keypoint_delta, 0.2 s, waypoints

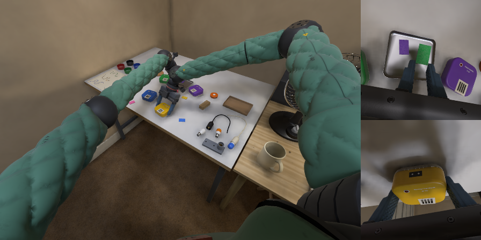R -97 601 652, -39 86 -33, 75 9 -65, 81. L 10 559 906, 48 82 33, 74 -17 -65, 21. Camera 1375, 0 73 69, 100 0 0

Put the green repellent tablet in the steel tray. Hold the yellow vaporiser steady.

R499500500508501495495499507 L500500500496501504505498496
